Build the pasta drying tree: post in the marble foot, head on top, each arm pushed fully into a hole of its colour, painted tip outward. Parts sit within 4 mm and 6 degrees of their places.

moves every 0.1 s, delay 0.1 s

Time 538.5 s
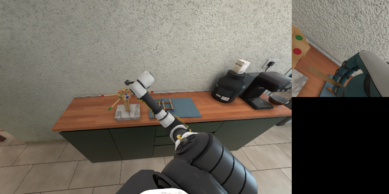C540 R495610394501599514491486599005t514536624i523555625m506556625r490543556l478542551e539617319 E456540

hold
R499499498
hold
R499498498
hold
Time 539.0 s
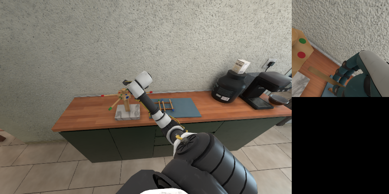C540 R493610393502599514492487599005t514536624i523555625m506556625r490543556l478542551e535617318 E456540

R498498499501501500500
R496498499501502500500
R494498498500502500500
R493498498500502500500
R493498499
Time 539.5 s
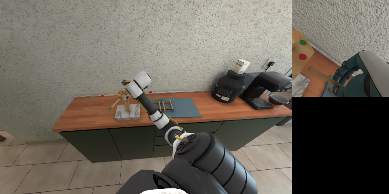C540 R492610393502599514494486599005t514536624i523555625m506556625r490543556l478542551e532618317 E456540

R494499499
R494498498
R494498498500500499500
R493497498
R492497498500500499500t503516495
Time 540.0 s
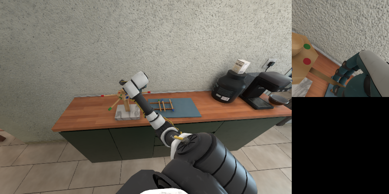C540 R489610393502599514495486599004t514536624i523555625m506556625r490543556l478542551e526619317 E456540

R493497498501500499500
hold
R496499498t504517494
R497499498500500500500
hold
